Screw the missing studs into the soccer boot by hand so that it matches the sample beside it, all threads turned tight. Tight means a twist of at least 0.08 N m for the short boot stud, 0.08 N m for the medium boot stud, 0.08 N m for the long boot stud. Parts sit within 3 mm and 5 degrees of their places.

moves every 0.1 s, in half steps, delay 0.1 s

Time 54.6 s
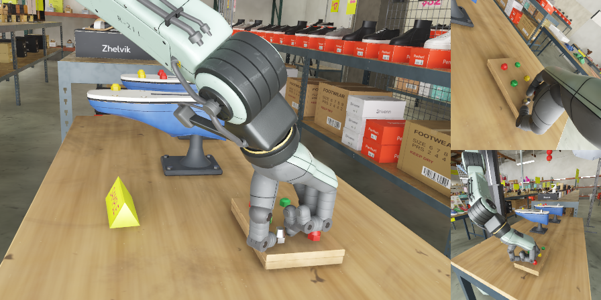C517 R525569376500600500572500569016t522532629i523581630m508553589r487548580e442463379

hold
R500498500t500501500i500500501e486522508
R498494500t500505500i500496501e474538514
Ri501495500e480528510
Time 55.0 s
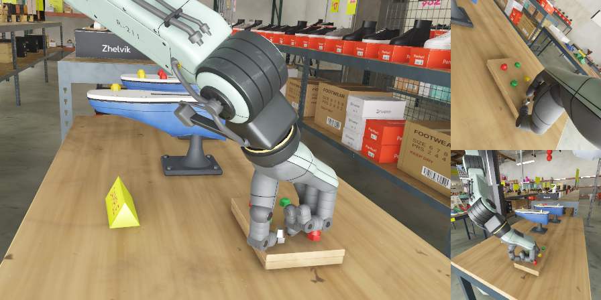C517 R525569376500600500572500569015t522532629i523581631m508553589r487548580e440466380

Ri501495500
R500498500t500502500i501495500
Ri500495500
Rt500502500i500495500
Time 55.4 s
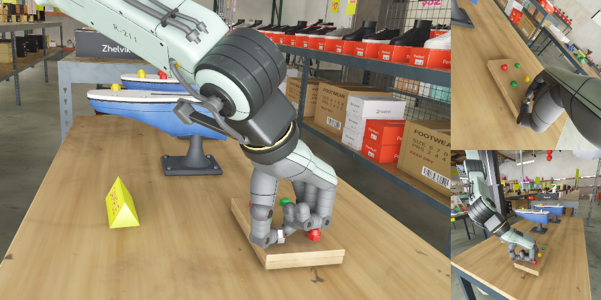C517 R524568376500600500572500569007t522537629i524574631m508553589r487548580e438470381

Rt500502500i501495500
Rt500503500i501495500
Rt500503500i500497500
Rt500501499i500498499
